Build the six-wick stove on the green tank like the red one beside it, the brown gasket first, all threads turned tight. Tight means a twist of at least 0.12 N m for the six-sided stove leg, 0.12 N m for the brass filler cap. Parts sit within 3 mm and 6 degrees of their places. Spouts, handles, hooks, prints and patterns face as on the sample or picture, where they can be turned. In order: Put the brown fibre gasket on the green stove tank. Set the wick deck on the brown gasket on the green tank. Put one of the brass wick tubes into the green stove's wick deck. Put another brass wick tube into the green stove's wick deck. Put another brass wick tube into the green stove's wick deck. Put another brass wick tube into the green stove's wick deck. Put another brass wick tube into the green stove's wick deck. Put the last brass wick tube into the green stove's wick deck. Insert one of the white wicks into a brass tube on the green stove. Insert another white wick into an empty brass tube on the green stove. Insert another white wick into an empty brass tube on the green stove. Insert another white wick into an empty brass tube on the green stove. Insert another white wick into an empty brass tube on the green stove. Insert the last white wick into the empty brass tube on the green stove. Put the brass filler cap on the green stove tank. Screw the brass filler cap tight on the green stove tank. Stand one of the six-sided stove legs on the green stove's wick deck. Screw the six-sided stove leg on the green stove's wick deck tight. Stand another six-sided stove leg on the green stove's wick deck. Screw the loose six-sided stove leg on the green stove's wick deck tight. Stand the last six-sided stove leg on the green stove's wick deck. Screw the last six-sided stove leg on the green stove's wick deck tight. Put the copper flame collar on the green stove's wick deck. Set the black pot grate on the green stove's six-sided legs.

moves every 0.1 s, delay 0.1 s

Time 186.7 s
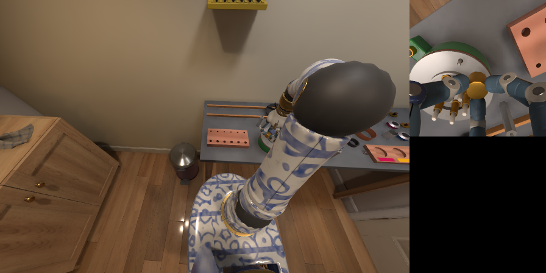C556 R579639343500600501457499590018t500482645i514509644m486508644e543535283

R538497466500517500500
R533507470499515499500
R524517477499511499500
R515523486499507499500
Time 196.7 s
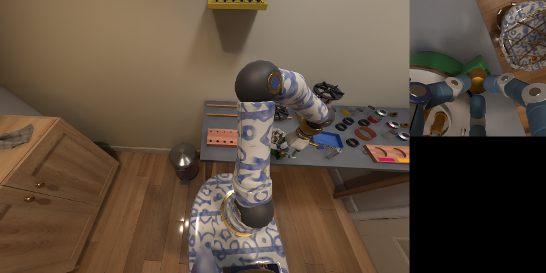C556 R597653326500600500417500444017t500483647i514508646m485508647e527550314

R500499500
R500498500
R500497500500496500500t500503500i498498501m502499500
R500497500500485500500t500504498i496497498m506496497
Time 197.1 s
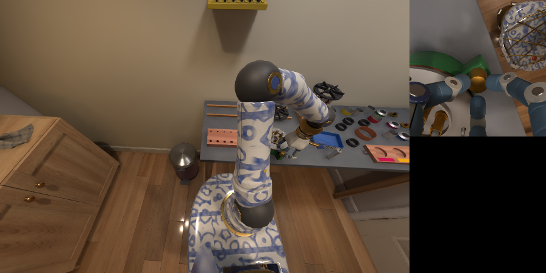C556 R597652326500600500418500443019t500483647i515509646m485509647e527549313

R500498500500472499500t500501500i501500500m501499500
R500499500500458499500t500502499i497498499m503498499
R500499500500449500500t500509496i488493494m511494494
R500500500500445500500t500500501i499500501m500500501
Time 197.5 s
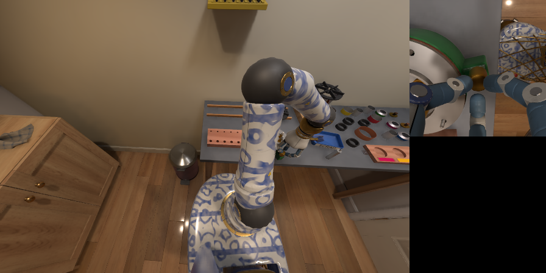C556 R597652327501600500453500412013t500486646i513507646m488507646e530546309

R500500500500444500500t500504499i495498498m506497498
R500499500500443500500t500495503i505503504m494504504
R500499500500443500500i504502502m496503502
R500500500500443500500
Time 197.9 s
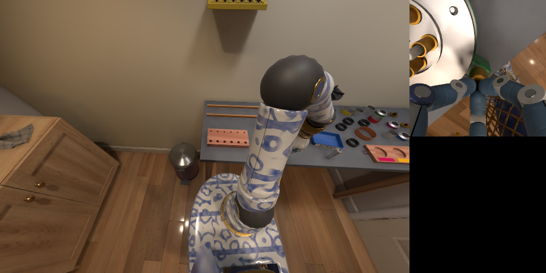C556 R597652327500600500532499405006t500488646i510506645m491505645e536541300

R500500500500443499500
R500499500500443500500
R500499499500443500500m499500500
R501500500500443500500
